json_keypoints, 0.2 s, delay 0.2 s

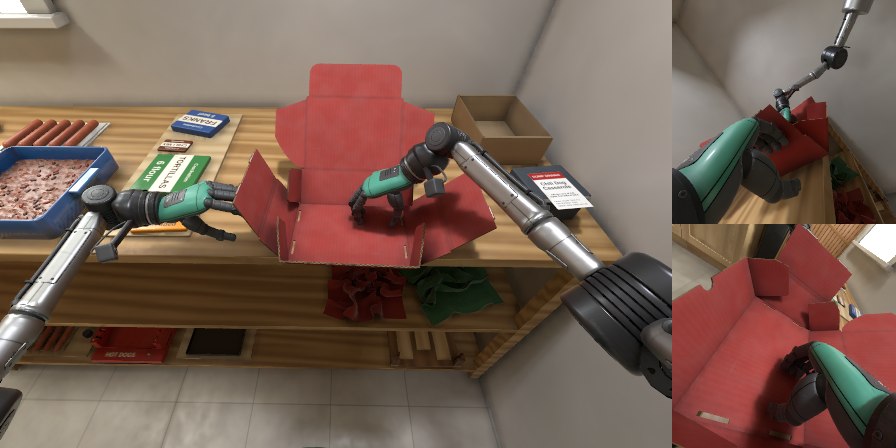R 570 -63 869, -3 -1 -100, 16 99 -2, 54, tips 15 13 125, 21 81 125, 2 84 126, -12 82 122, -27 84 110. L 495 208 919, 13 -69 -71, -14 70 -70, 52, tips 15 -13 124, 21 -80 126, 4 -80 125, -13 -81 122, -28 -84 109. Base. Head 3 43. Camera 115 4 1344, 68 3 -73, 5 -100 0
{"right": {"points": [573.9, -61.3, 988.7, 564.1, -99.3, 869.4, 576.0, -25.8, 868.2], "thumb": [15.1, 13.0, 124.6], "index": [20.9, 80.9, 124.9], "middle": [2.4, 84.0, 125.7], "ring": [-12.5, 81.6, 121.6], "little": [-27.2, 83.5, 109.6]}, "left": {"points": [479.6, 290.8, 1004.1, 490.3, 233.4, 893.2, 500.4, 182.9, 944.0], "thumb": [15.3, -12.8, 124.1], "index": [21.0, -80.5, 125.5], "middle": [3.9, -79.7, 125.2], "ring": [-12.7, -81.4, 121.7], "little": [-27.6, -83.6, 109.4]}, "base": [0.0, 0.0, 0.000], "head": [0.045, 0.745]}

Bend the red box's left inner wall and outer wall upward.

{"right": {"points": [573.5, -59.3, 975.5, 560.5, -102.8, 857.4, 572.7, -23.9, 854.0], "thumb": [15.1, 12.8, 124.6], "index": [20.9, 81.1, 124.9], "middle": [5.9, 92.6, 128.8], "ring": [-12.5, 81.7, 121.5], "little": [-27.3, 83.5, 109.6]}, "left": {"points": [513.9, 220.2, 1068.9, 516.6, 187.3, 947.7, 522.5, 125.3, 987.2], "thumb": [15.3, -13.4, 124.4], "index": [21.3, -80.8, 125.8], "middle": [3.8, -82.7, 125.2], "ring": [-12.1, -81.2, 121.7], "little": [-27.6, -83.6, 109.3]}}
